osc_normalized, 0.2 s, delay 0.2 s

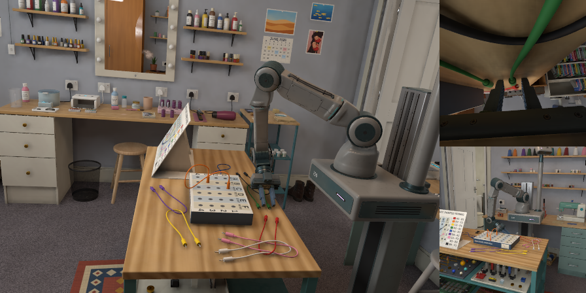R 339 -58 817, 3 82 -57, -100 3 0, 28. Base. Camera 774 1093 1393, -18 -94 -29, -98 16 9

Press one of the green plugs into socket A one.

[0.000, 0.001, 0.002, -0.007, -0.002, 0.001, 1.00, 0.000, 0.000, 0.000]
